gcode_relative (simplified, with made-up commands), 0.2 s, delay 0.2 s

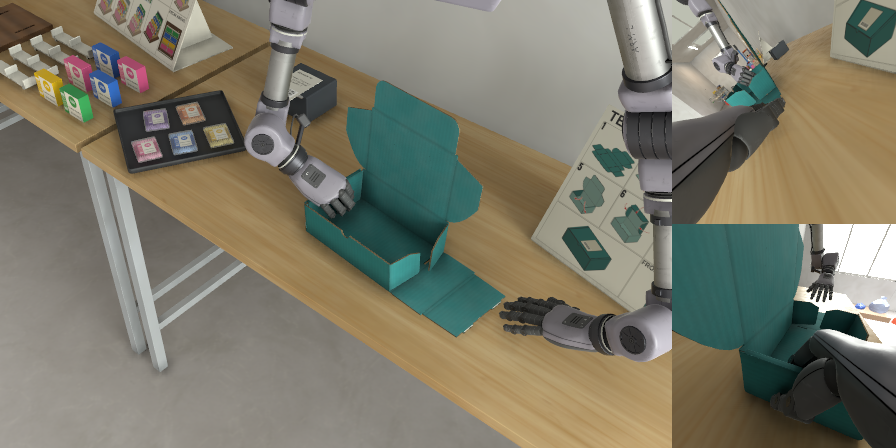R -128 -184 849, -44 19 -88, 30 95 5, 4, tips 15 34 125, 21 53 126, 5 53 124, -11 52 122, -29 51 109. L 44 305 819, -6 -17 -98, 35 92 -18, 30, tips 55 -104 74, 30 -144 97, 5 -154 102, -20 -145 98, -44 -121 87. Base. Camera 1011 344 1915, -67 -32 -67, -43 90 0

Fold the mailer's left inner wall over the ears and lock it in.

T1 G91 G1 X-1.1 Y-0.1 Z-1.4 A0.5 B0.1 C-0.5 S0.0
T2 G91 G1 X4.6 Y-2.5 Z-2.5 A-0.1 B0.0 C-0.5 S30.0
